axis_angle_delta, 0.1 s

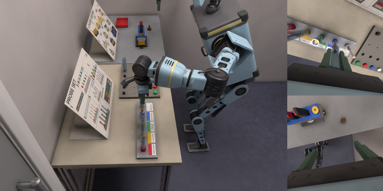R 380 -441 218, 0 0 -100, 0 -100 0, 110. L 511 456 132, 0 0 -100, 12 -99 0, 24. Base. Camera 516 1237 935, -1 -71 -70, -100 2 0

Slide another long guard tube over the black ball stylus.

right position: 0.0 0.0 0.0
left position: -0.1 0.0 -3.6; rotation: -0.51 -0.86 -0.01 0.1; gripper: 0.0
base: 0.0 0.0 0.0
